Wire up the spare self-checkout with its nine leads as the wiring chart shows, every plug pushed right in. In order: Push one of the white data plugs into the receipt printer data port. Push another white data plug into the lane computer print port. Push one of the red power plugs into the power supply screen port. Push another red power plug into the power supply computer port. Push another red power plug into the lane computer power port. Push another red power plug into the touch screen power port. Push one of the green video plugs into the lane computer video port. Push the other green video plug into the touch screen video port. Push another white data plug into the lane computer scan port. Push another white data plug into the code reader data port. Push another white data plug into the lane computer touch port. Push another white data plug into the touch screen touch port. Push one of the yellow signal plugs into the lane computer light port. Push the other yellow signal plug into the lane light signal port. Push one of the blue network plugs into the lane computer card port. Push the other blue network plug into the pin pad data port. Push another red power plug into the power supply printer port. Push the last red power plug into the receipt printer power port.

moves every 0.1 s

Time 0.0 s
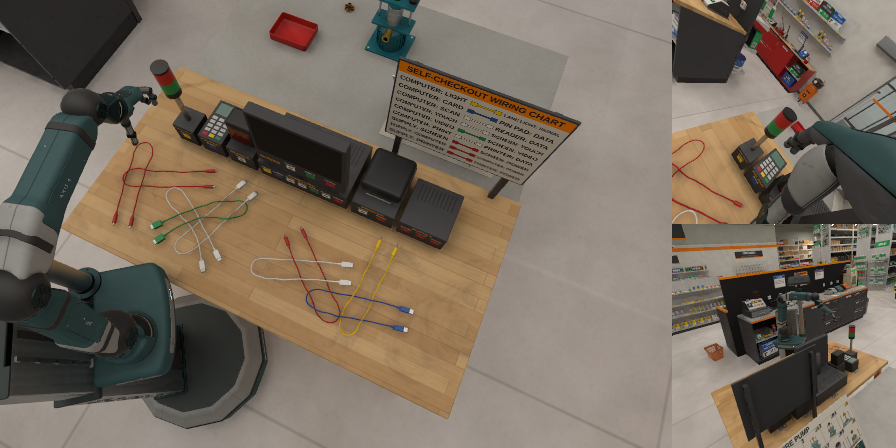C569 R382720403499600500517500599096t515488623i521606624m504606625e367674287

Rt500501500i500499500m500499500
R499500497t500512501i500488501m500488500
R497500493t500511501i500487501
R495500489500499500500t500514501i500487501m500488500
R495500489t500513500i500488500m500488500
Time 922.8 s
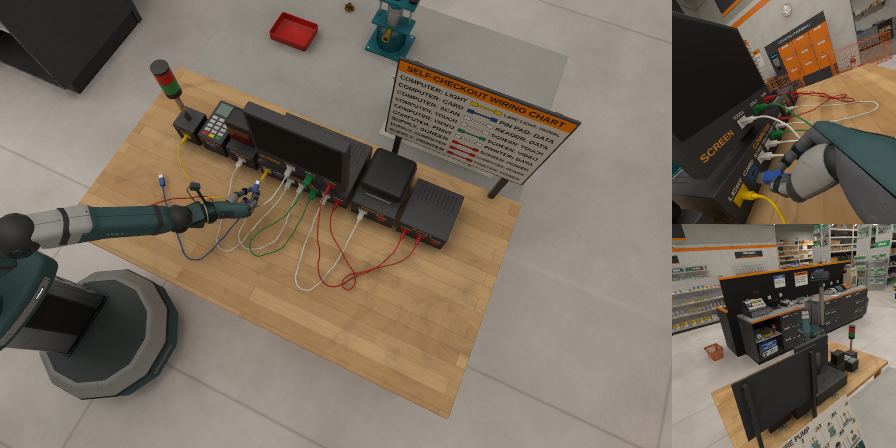C569 R441790386539543581588508453002t512535625i516558626m506545562e327719327

R528517503
R521515512500499500500
R514513517
R509509516500499500500
R505505509500499500500t504519494i503481493
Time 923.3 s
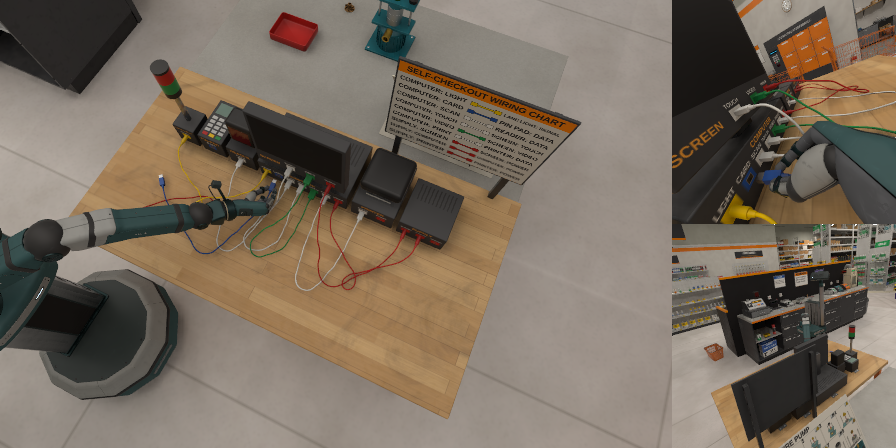C569 R451798392538544581588509454002t512535625i516558626m506545562e333735330

Rt504513496i502487495
Rt504511497i502489496
hold
hold
hold
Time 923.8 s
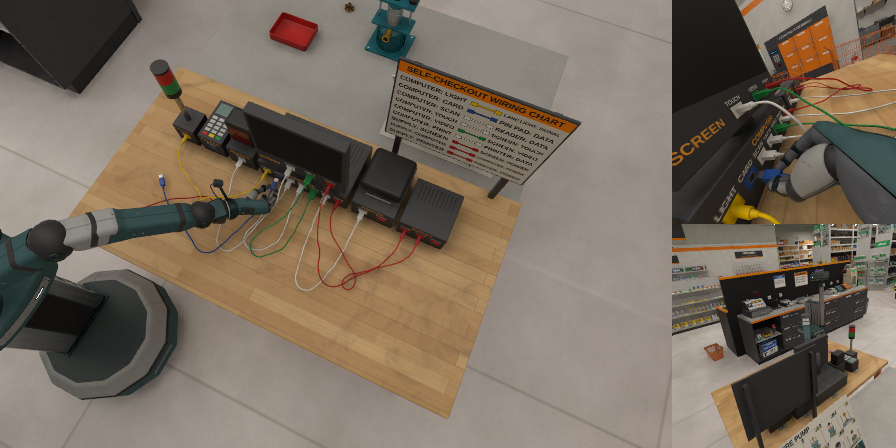C569 R452798392538544581588509454002t514534625i516559626m506545562e333736330

hold
hold
R500499501
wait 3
R499499502499500501500t502514496i502486496
R499498503498499503500
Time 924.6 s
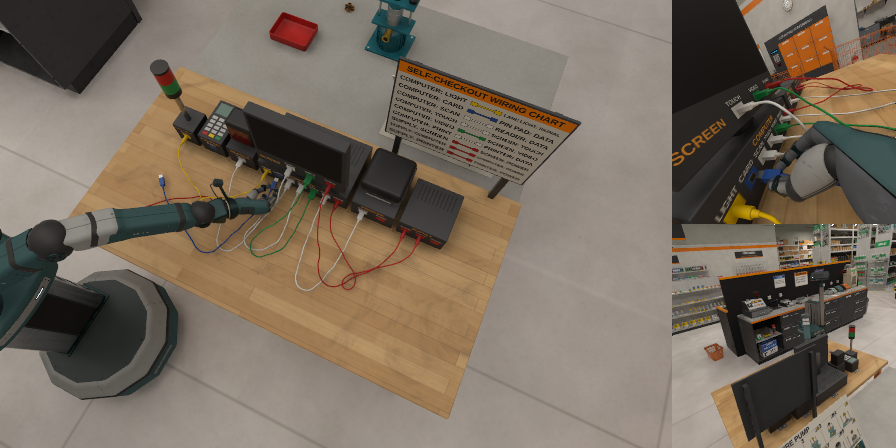C569 R452798393538544581588509454002t514534625i517559626m506545562e333736330

R500497505498499504500
R501497504498499504500i501486495
R501498504t502514496
R501499503
R501501502
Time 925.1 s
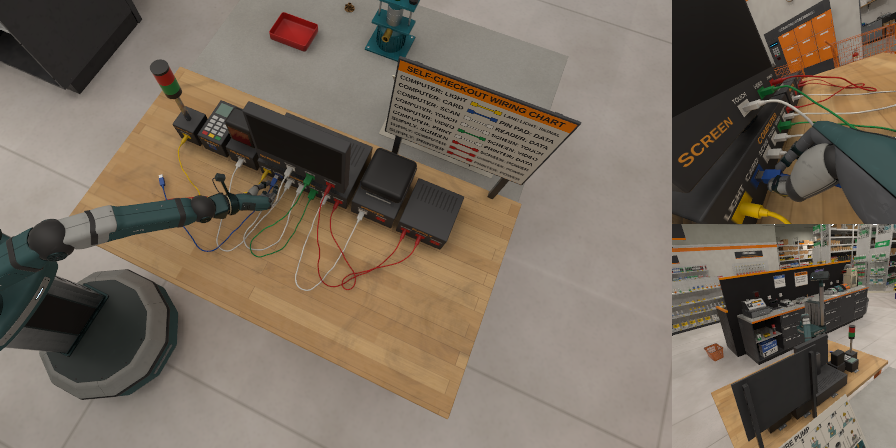C569 R452797395535548580588512455002t514534625i516559626m506545562e333737331

R501501501
R501501501
R501501501
R501502501
R502501501
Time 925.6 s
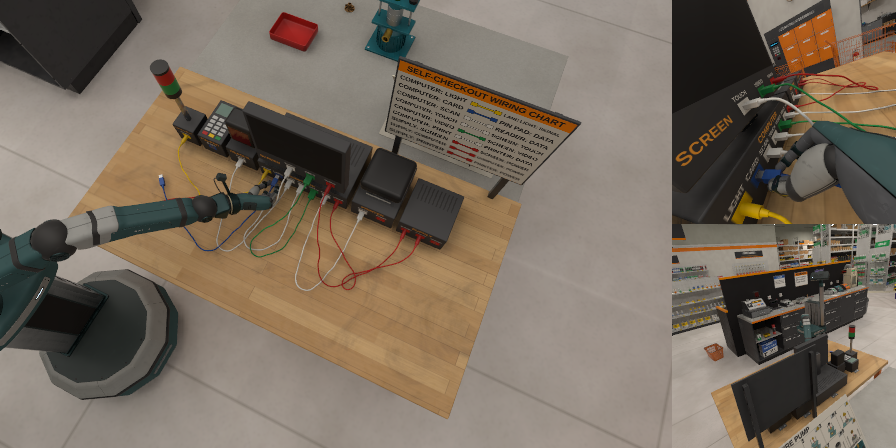C569 R452798395535548580588512455002t514534625i516559626m506545562e333738331

R502501501
R502501501t502516495i502485495
R501500501t503518494i503482494
Rt504520493i503480492
R500499501t505522492i504478491
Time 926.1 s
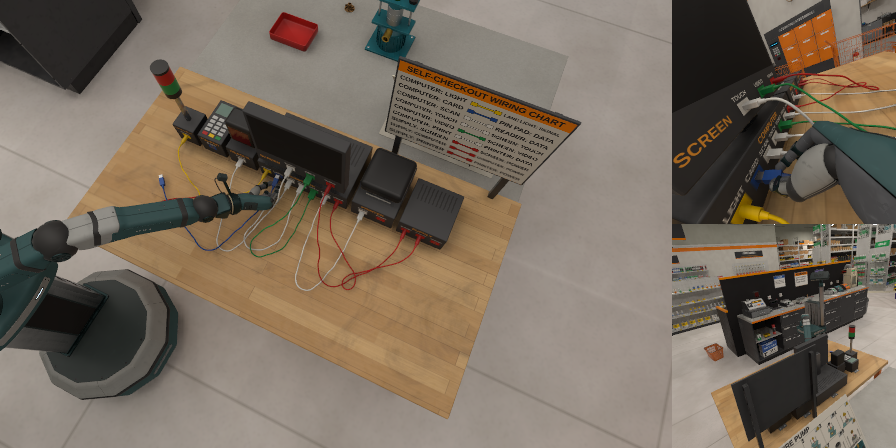C569 R453798395535548580588512455002t513535625i516559626m506545562e334739331

R499500502t505524491i505475490
R498500503t505527489i505474488
hold
hold
R501500502t505526490
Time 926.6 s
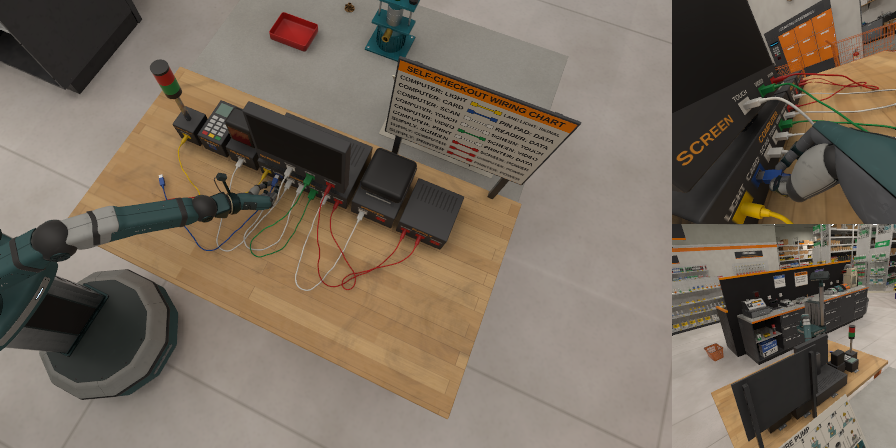C569 R452798396535548581588512455001t512536625i516559626m506545562e333739331

R501500503
R501501504
hold
hold
R499501504
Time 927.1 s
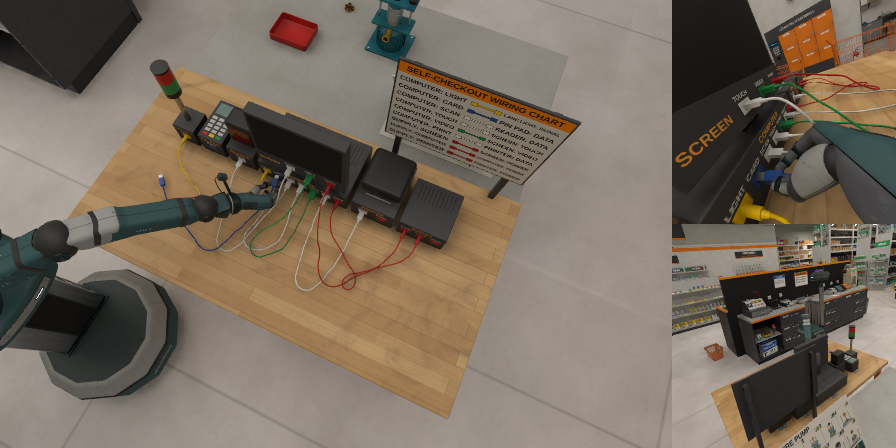C569 R453798396535548581588512455001t511536624i516559626m506545562e334740331

hold
hold
hold
R500501505t507528488i506471487
R500501505500499500500t507529488i506470486
R500501506
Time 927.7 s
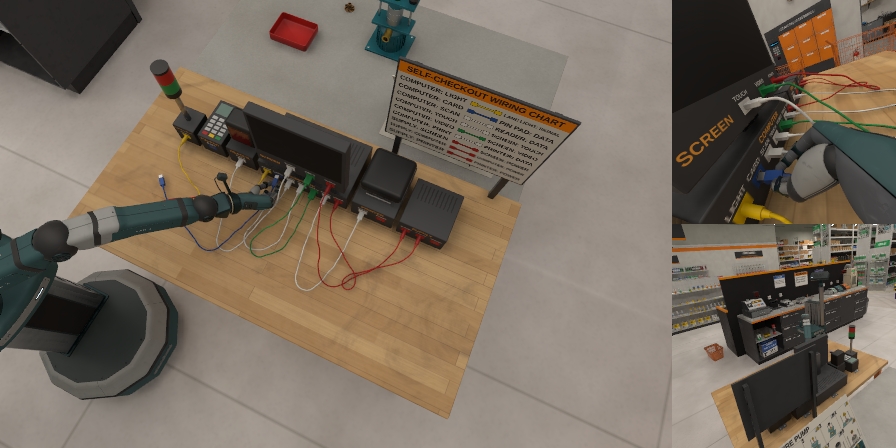C569 R453798396535548581588512455001t511536624i516559626m506545562e334740331

hold
hold
R500502506
hold
hold
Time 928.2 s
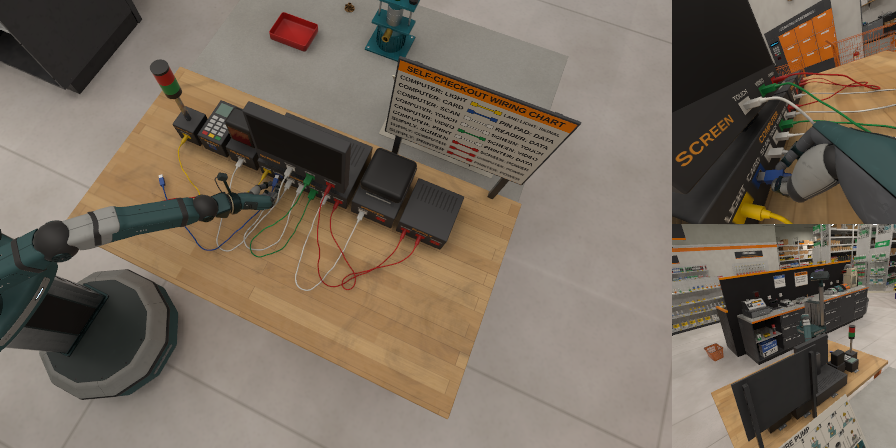C569 R453798396534548581588512455000t510536624i516559626m506545562e334740331

R499501506
hold
hold
hold
R498501503t508527489i506471487
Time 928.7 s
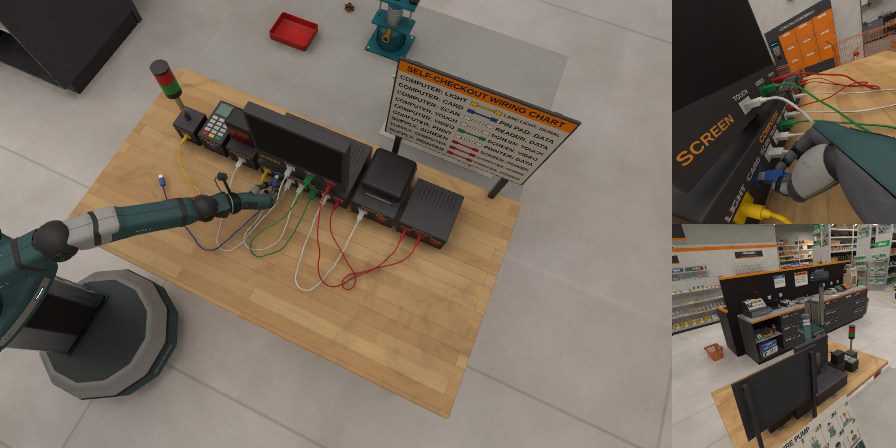C569 R453798396534548581588512455000t510537624i516559626m506545562e334740331

R497501499500500500500t508525490i505473488
R496501497t507524491i505474489
R497500495t506523491i504475490
R498500496t505517494i503482493
R499500498500500500500t504511497i501487496
